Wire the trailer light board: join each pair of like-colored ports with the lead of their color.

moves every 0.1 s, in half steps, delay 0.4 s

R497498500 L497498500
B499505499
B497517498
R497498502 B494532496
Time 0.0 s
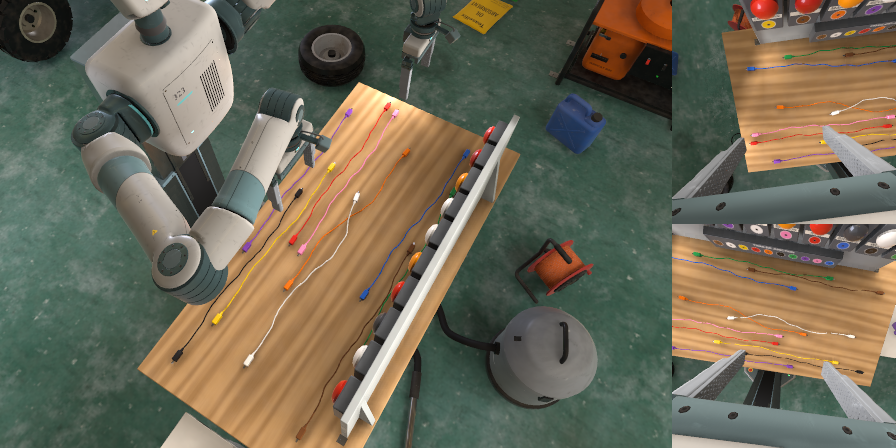C562 R472748408500600500450500414128e434694333 L551767506500600500450500414128e511668575

L500500510 B493540494
B493539494
B495529496
hold
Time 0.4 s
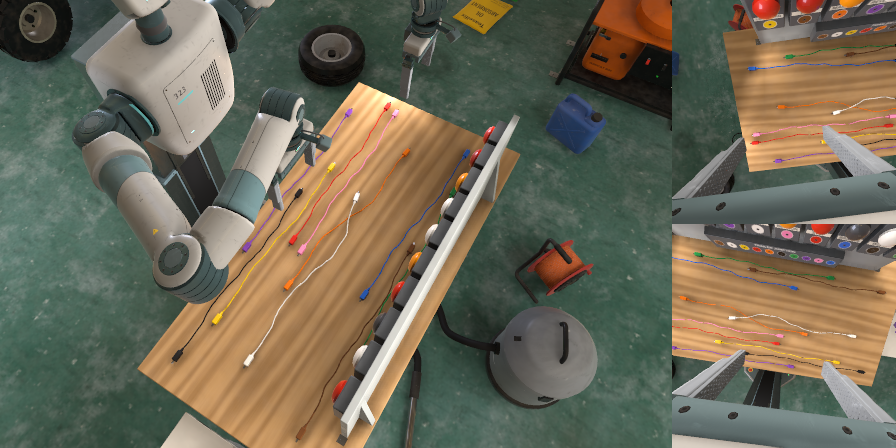C562 R472749410500600501449501414128e435694336 L552766508500600501449501414128e512669578

hold
hold
hold
hold
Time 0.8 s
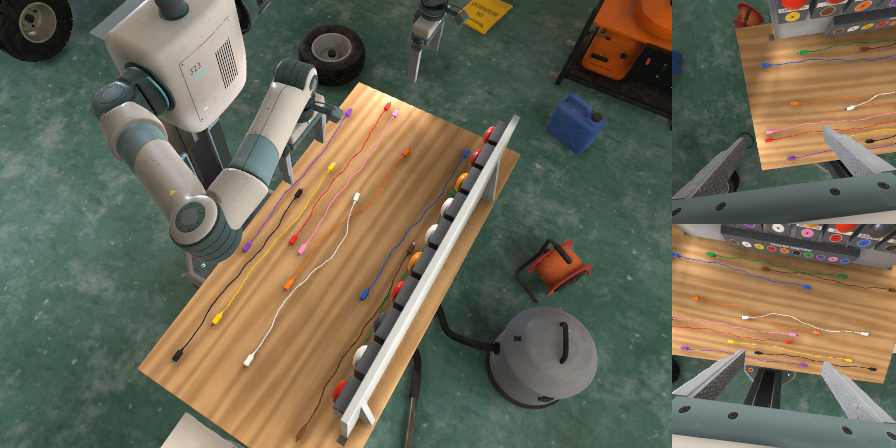C562 R478748427499600499448499414128e438694350 L559767524499600499448499414128e519669590

hold
hold
hold
hold
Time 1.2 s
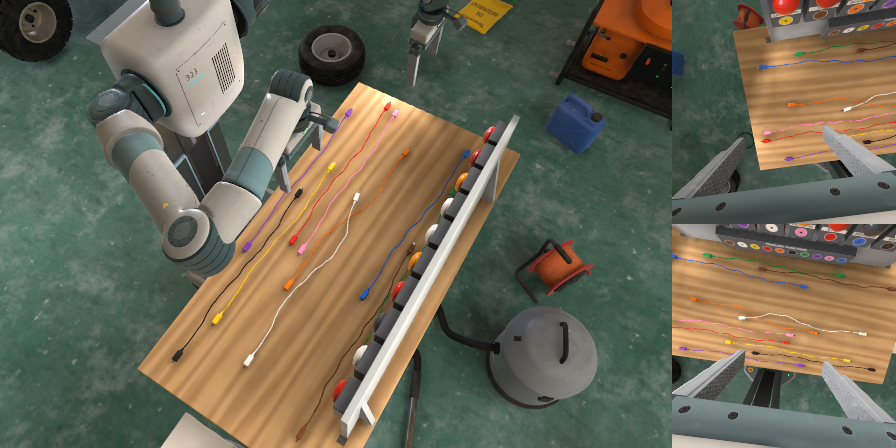C562 R476749421500600501448501415128e437694349 L557766517500600501448501415128e519668589

hold
hold
hold
hold
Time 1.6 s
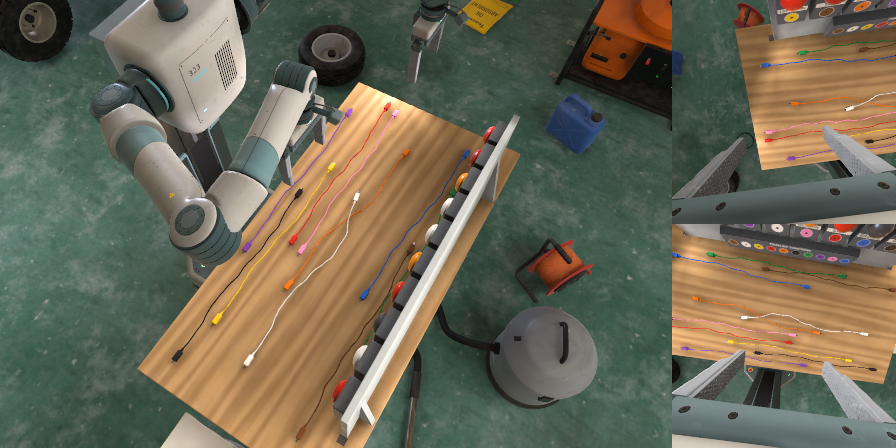C562 R477748425500600500448499414128e438694350 L558767522499600500448499414128e519669591

hold
hold
L499498498499502498500
L500498500499502496500
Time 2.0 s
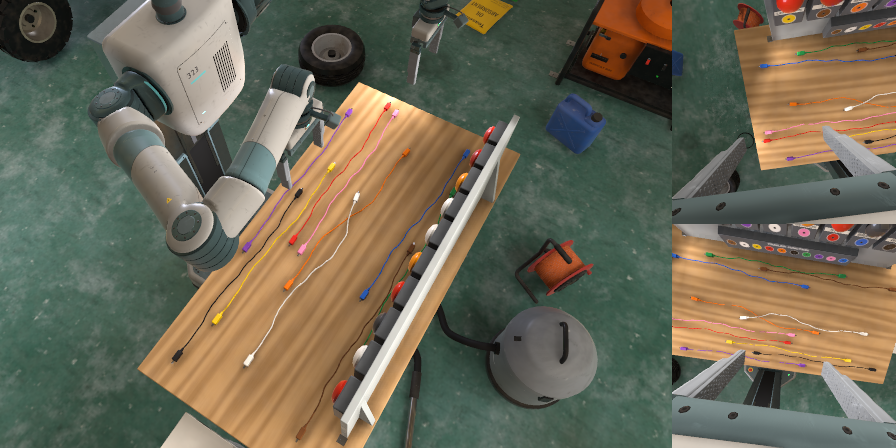C562 R476748424500600500448500414128e438694350 L558767520500600500448500414128e519668590

L505498503498504494500
L509498508497504493500e495498507
L512500511495506491500e493498508
L516500513496508488500e490496510
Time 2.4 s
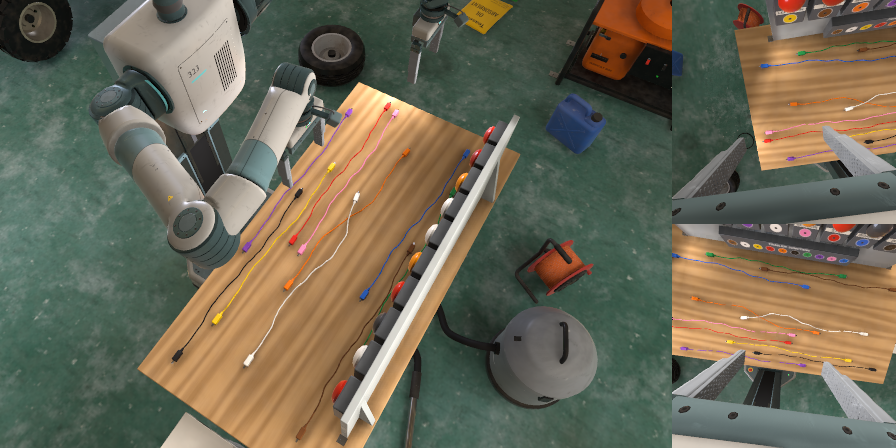C562 R477748424500600500448500414128e438694350 L558767521500600500448500415128e519668590

R496500498 L517502515494510487500e488500517
L518500513493510485500e486502521
L521502514492512483500e486504524
L522500515491514482500e483506527
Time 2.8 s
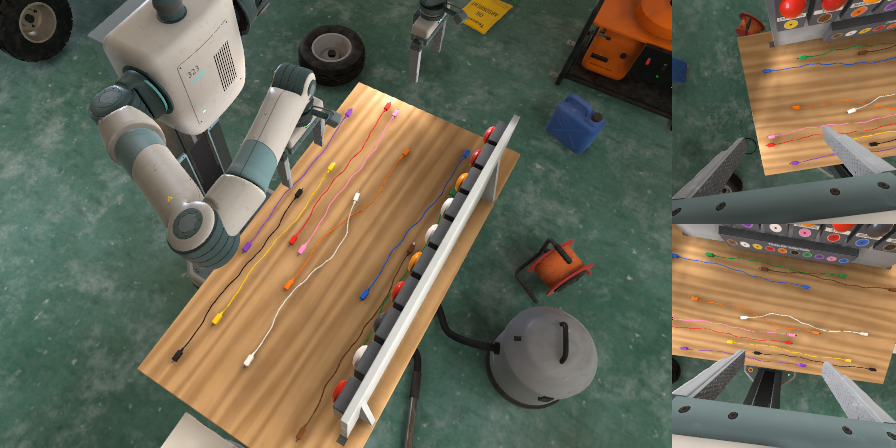C562 R477748424500600500448500414128e438694350 L560767522504600498446500416128e518669592

L522502515491516479500e481508531
L522502515491518479500e479510532
L523500512490522478500e478512533
L522500508488524476500e478514536
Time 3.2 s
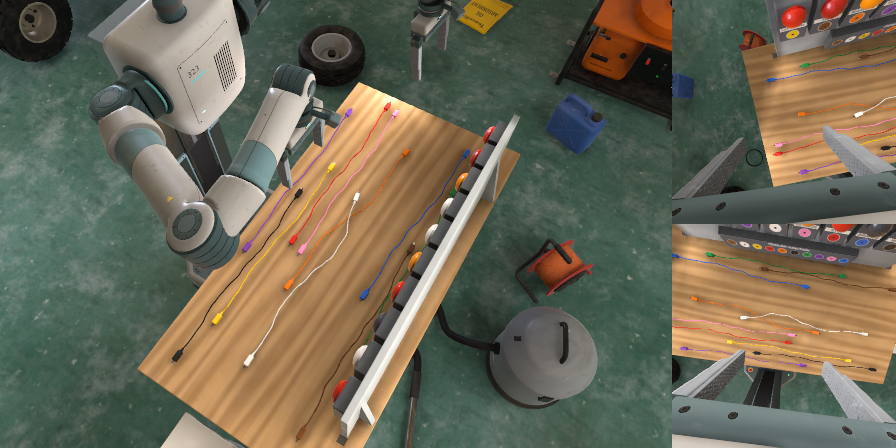C562 R477748424500600500448500414128e438694350 L564768524512599493441502420128e515669596

L518500503487526474500e474518541
L514500499488528472500e476522540
L508500494488530472500e474526541
L506496488486534470500e474528541
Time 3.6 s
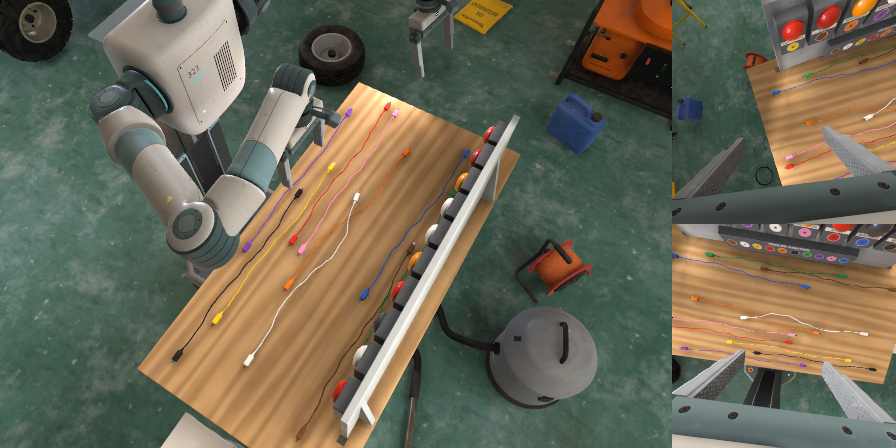C562 R477749424500600500448500414128e438694350 L568768527523596486433505426128e511671602

L499496480485538468500e474534541
L495494471484544464500e474538541
L490494462486554460500e477542539
L489492458491562453500e480546536
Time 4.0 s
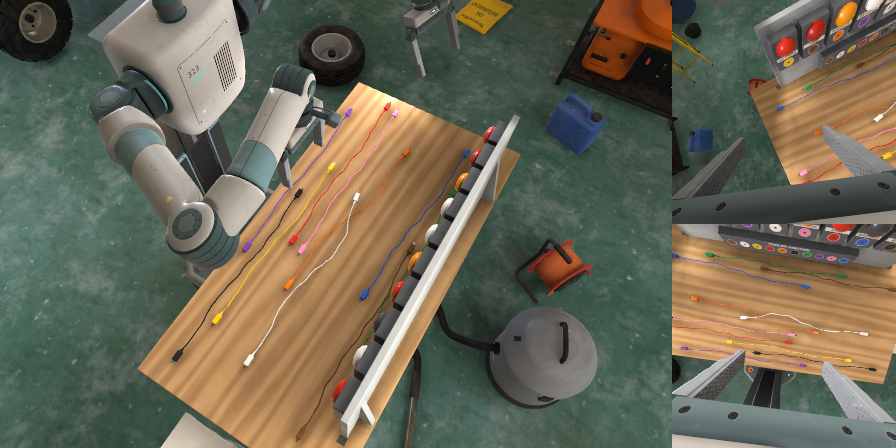C562 R477749424500600500448500414128e438694350 L571769527534591475423511437128e506674609

L494488461497566448500e485544530
L504484466503566443500e489540524
L513474472506564437500e489538522
L520460474505562429500e488542523
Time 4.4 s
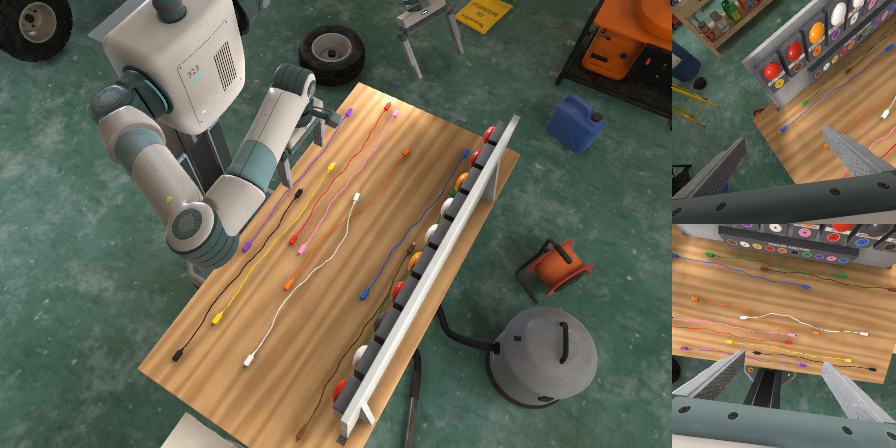C562 R477748424500600500448500414128e438694350 L571768522542580457412524458128e501680617

L522446473504558425500e486544524
L517436471502552426500e488550523
L509434470501548428500e488552523
L501434466501546428500e491554520
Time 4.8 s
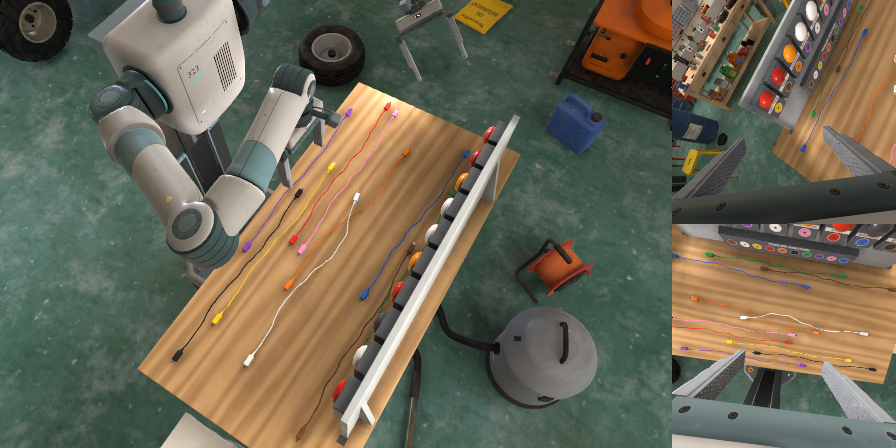C562 R477749424500600500448500414128e438694350 L572766516547566442416553492128e498686621

L491436463501546428500e494554515
L480438459502546426500
L471442457503546423500
L461446454504546422500
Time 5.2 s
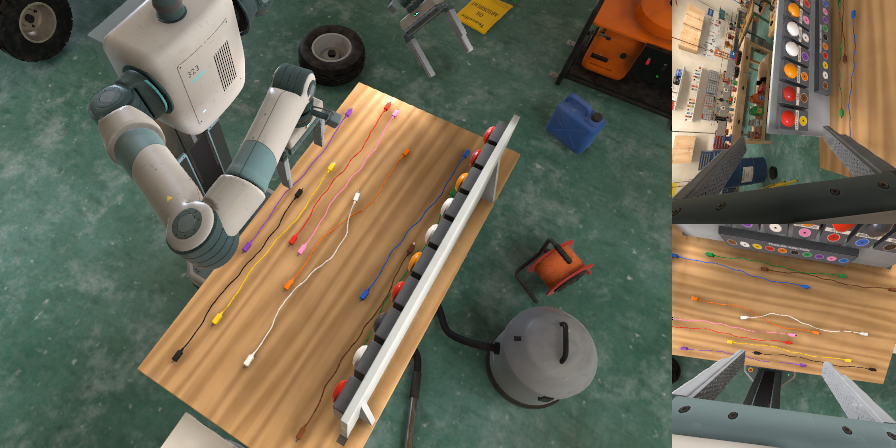C562 R477748424500600500448500414128e438694350 L576756512551547428446583515128e496693625

L453450451503548421500
L444458450505548419500
L434464450505548419500
L427472451506548418500
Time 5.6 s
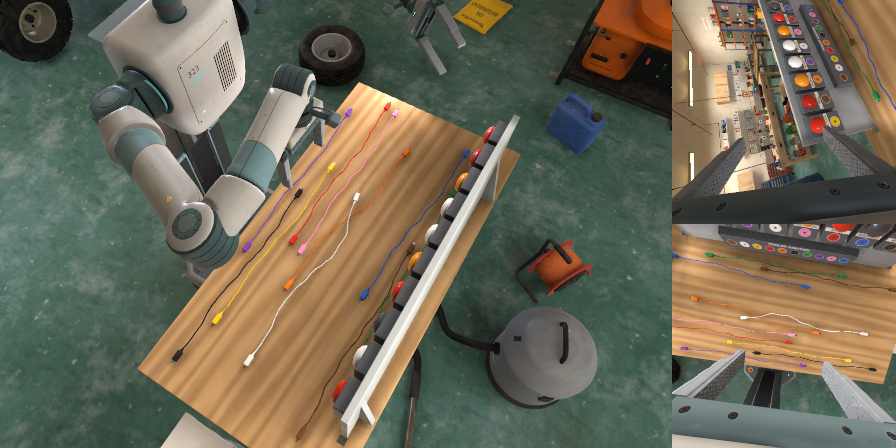C562 R477749424500600500448500414128e438694350 L573746505546528415490596526128e494701628

L421480453506548418500
L417488454505550417500
L414498456505550417500
Re500502503 L411506459505552417500e532544477
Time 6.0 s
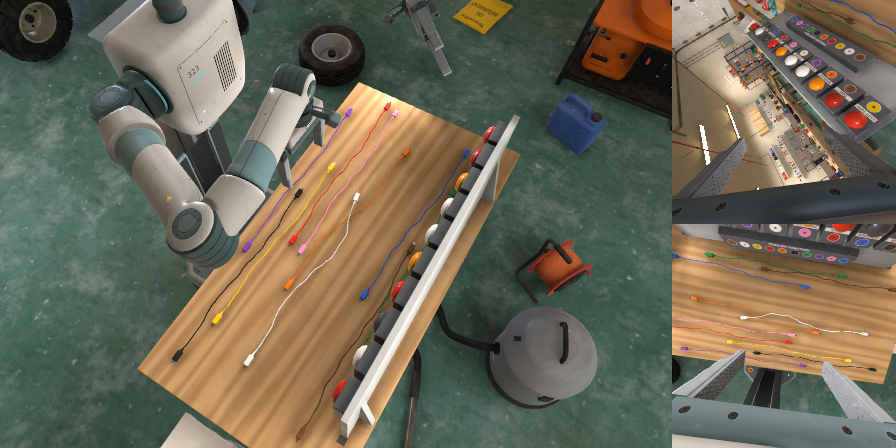C562 R477748424500600500448500414128e438694350 L565740497530513406540588525128e496709628

L409516463505552417500e536538474
L407522467505554414500e540528470
L403534468506560408500e544524465
L409542476506560411500e545518464
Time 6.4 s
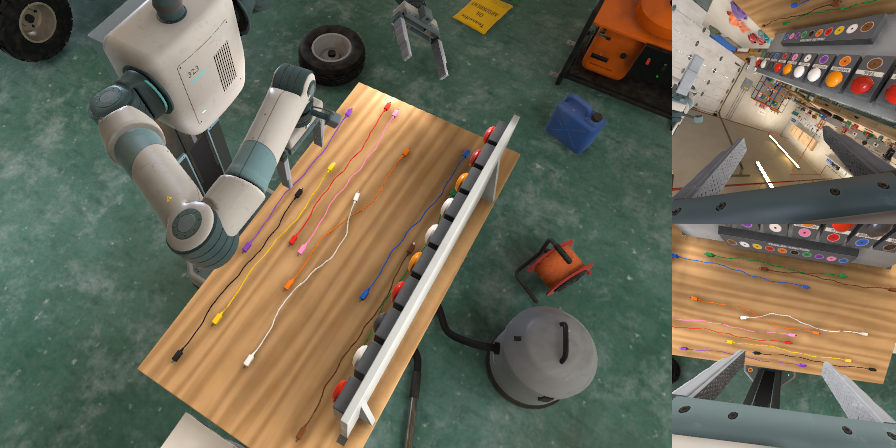C562 R477748424500600500448500414128e438694350 L552738489508508401581558511128e499715626

L420548487506558418500e544510462
L429552495507556423500e542504463
L440554502508556424500e541496465
L449558510508556427500e540494463
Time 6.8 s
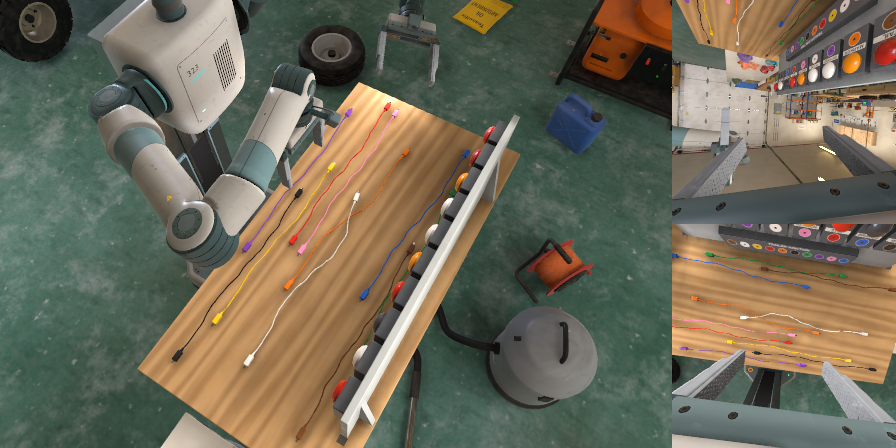C562 R477748424500600500448500414128e438694350 L539742484484513402598516486128e504720622

L460560517509556428500e538490464
L472562522509556431500e538486462
L481562528512554434500e537480463
L493560533513554436500e535476464
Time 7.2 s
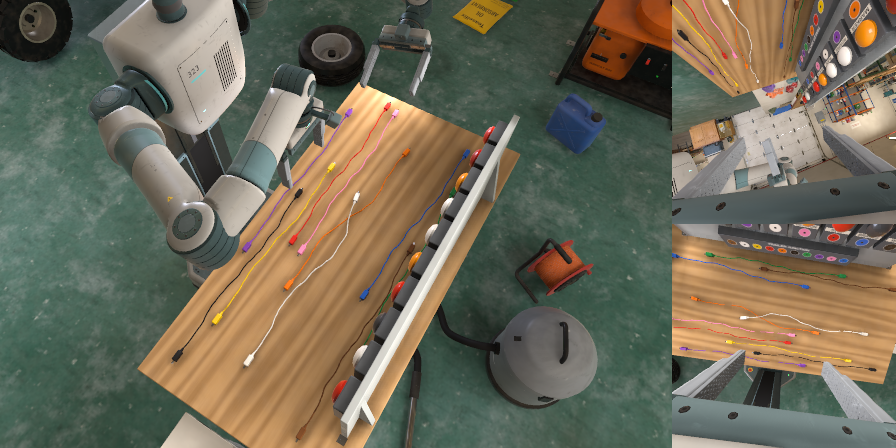C562 R477749424500600500448500414128e438694350 L528751483463529412586475455128e510721617

L504554537515552439500e532474467
Re500502500 L514548540516548443500e528470468
L524540542518544449500e525466470
L531534542518540452500e522468473
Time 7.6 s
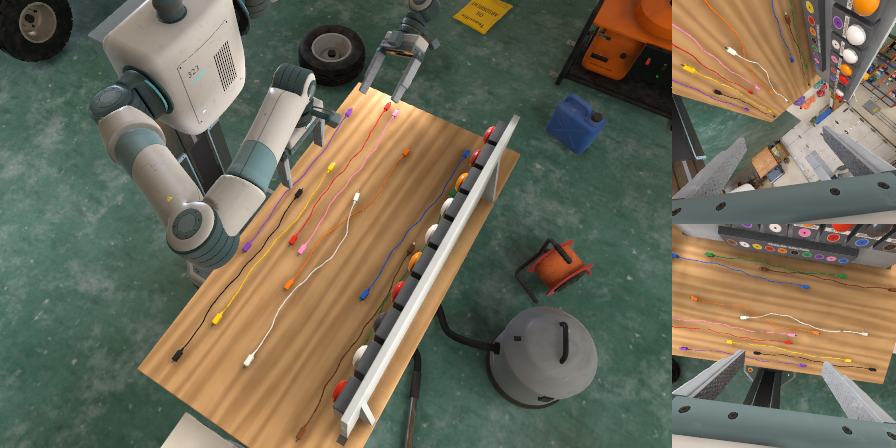C562 R477748424500600500448500414128e438694350 L524761487453550428553450431128e516718612

L539524543521538455500e520464474
L544518542520534458500e520466471
L547512542520532461500e517462473
L549506542521528463500e514460476
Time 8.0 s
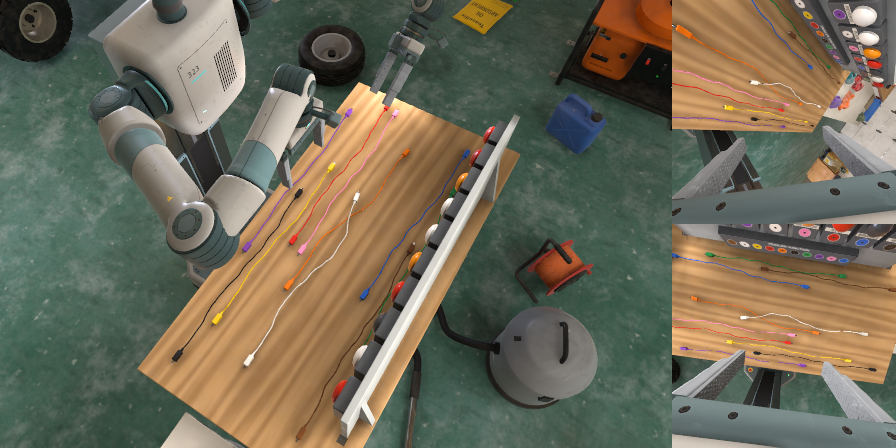C562 R477749424500600500448500414128e438694350 L526769493455571446515446417128e520714607

L549502542521526465500e512462477
L551496541522524467500e511462478
L550494540521522468500e509466480
L550490540520520471500e508466481
